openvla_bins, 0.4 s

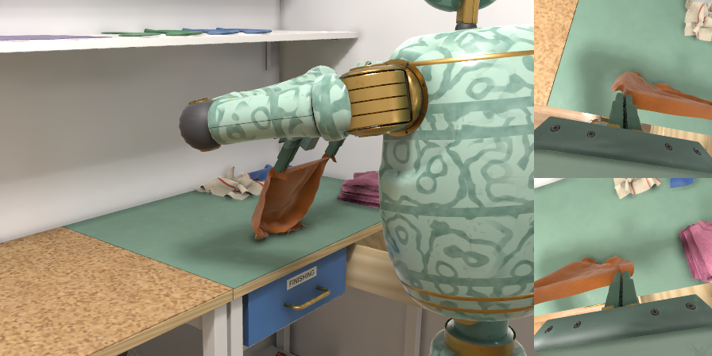R 158 -68 1570, -38 76 53, 65 -19 74, 2. L 32 -27 1420, -37 77 52, 65 -19 74, 3. Base. Camera 1312, 0 -97 -24

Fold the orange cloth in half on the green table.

127 95 98 126 129 125 9 126 95 99 126 130 125 11 128 128 128
